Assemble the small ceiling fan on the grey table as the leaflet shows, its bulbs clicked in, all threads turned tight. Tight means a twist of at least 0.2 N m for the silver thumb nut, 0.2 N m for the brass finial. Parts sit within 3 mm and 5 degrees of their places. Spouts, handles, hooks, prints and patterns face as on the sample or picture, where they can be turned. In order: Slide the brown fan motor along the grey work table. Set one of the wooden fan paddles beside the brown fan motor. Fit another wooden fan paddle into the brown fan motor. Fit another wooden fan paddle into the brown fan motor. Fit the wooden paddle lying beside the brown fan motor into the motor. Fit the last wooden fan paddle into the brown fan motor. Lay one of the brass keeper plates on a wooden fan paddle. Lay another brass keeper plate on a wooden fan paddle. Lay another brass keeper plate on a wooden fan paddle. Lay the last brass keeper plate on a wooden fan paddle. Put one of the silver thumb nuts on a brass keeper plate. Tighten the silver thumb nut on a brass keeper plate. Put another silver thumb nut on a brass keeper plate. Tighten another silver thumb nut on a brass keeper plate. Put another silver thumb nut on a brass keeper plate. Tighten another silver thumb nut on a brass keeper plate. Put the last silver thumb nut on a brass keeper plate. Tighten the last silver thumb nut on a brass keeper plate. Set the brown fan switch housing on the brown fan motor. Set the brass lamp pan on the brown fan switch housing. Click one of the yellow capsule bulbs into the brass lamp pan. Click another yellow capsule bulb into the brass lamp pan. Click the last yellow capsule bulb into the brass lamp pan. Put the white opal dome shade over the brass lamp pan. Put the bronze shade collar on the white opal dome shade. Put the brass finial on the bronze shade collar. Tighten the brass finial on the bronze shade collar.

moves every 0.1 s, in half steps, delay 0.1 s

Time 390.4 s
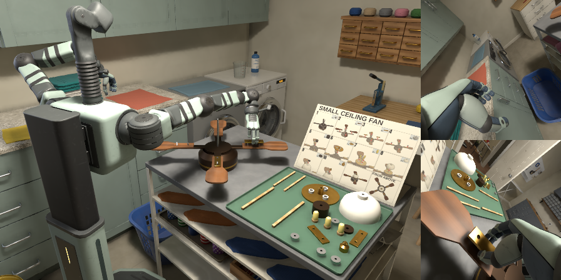C524 R546648570498600498497498400021t512522604i520556605m505556605r492537547e491598546 L374606632500600500465500406048t513491604i517430606m504430605r490429603e306562582

R499506494e502506497
R499500494e502506497
Re503506499
hold
hold
Rt503516495i499492498
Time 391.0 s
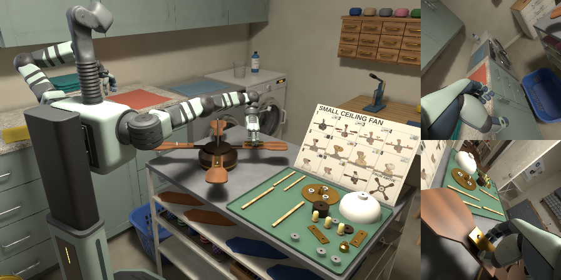C524 R546649571498600498497498400021t512522604i520556605m505556605r492537547e491598546 L374606632500600500465500406048t513491604i517430606m504430605r490429603e306562582

R496496495
hold
hold
hold
R498506496e502502497
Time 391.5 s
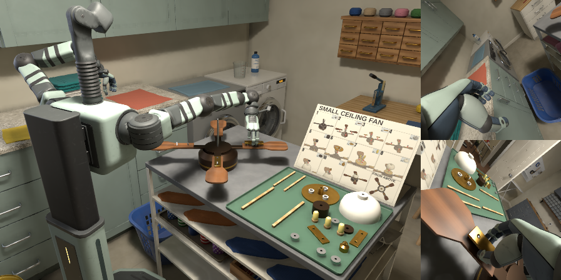C524 R546649571498600498498498400021t514522604i520556606m505556605r492537547e491597547 L374606632500600500465500406048t513491604i517430606m504430605r490429603e306562582

R498510496e504508498
Re502506497
hold
hold
R498502496t500512497i499494498m500494497
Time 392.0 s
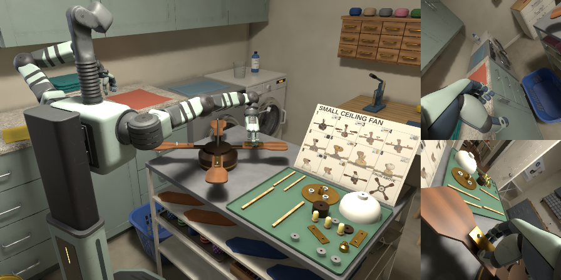C524 R546650571498600498497498400021t514522604i520556606m505556605r492537547e491597546 L374606632500600500465500406048t513491604i517430606m504430605r490429603e306562582

Rt500504499i500498499m500498499
Rt500499500i500501500m500501500
hold
Rt500499500
Rt500498500i500501500m500501500
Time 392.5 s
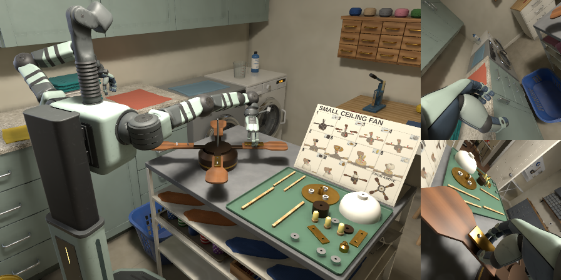C524 R546650571498600498497498400024t514522604i520558606m505558605r492537547e491597546 L374606632500600500465500406048t513491604i517430606m504430605r490429603e306562582

Rt500496500i500503500m500503500
Rt500493501i500507500m500506500r500499502
Rt499492501m500505500r500498505
Rt499492501m500503500r500498506
Rt499497500i500500499r500498506
